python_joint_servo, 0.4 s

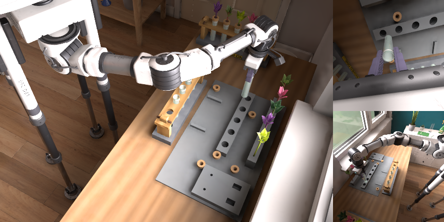R joints -25 100 -93 62 100 -92 63, 596 543 958, 1 0 -100, 42 -91 0, 24. Torso joints 622. Base. Camera 1083 -234 1880, -47 37 -80, 60 80 1
arm.servo_j([-0.445, 1.746, -1.628, 1.088, 1.748, -1.600, 1.102])
arm.gripper.move(0.024)
torso.move(0.622)
base.move(0.000, 0.000, 0.000)

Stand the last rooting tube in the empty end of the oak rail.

arm.servo_j([-0.181, 1.825, -1.561, 1.490, 1.821, -1.603, 1.240])
arm.gripper.move(0.021)
torso.move(0.623)
